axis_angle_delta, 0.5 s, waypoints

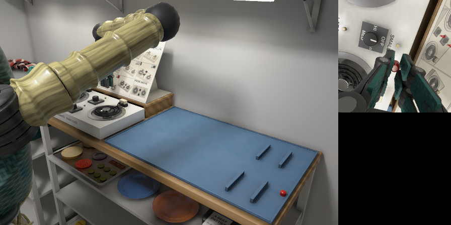R 689 181 1006, -1 0 -100, 100 1 -1, 12. Base. Camera -146 -884 1444, 71 58 -41, 63 -77 0

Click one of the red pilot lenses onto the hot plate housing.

position: 0.1 2.2 -4.9; rotation: 0.82 -0.56 -0.07 0.5; gripper: 0.0
base: 0.0 0.0 0.0
